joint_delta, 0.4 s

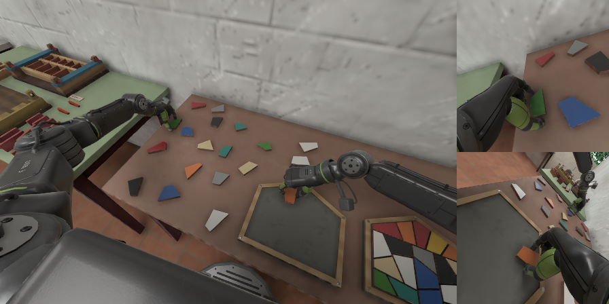R joints 65 43 -88 97 98 -49 -51, 420 -87 29, 1 1 -100, -6 100 1, 19, tips 16 23 124, 16 69 125, 6 45 63, -10 43 56, -22 42 51. L joints 55 53 -66 53 83 -34 13, 614 457 16, 7 -24 -97, -97 -25 -1, 40, tips 15 -9 125, 15 -84 126, 6 -44 74, -10 -40 66, -21 -39 60. Torso joints 463. Base. Camera 96 25 605, 58 19 -79, 31 -95 0

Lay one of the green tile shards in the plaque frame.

R500500500500500500500507t500495500i500505500m500500500r500500500l500500500 L500500500500500500500492t500496500i500508500m500500501r500500501l499500500 B500500500
